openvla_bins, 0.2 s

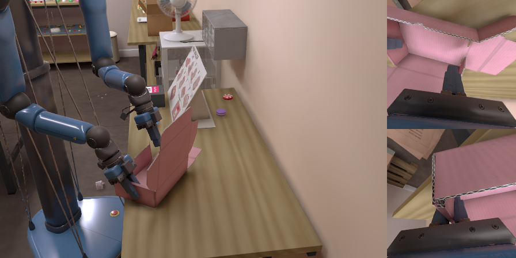R -187 212 1196, 51 83 23, 44 -48 76, 15. L -130 51 1319, 34 92 21, 43 -35 83, 0. Base. Camera 1569, -1 -87 -50

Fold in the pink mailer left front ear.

128 128 128 128 128 128 1 108 114 154 130 123 140 0 128 128 128
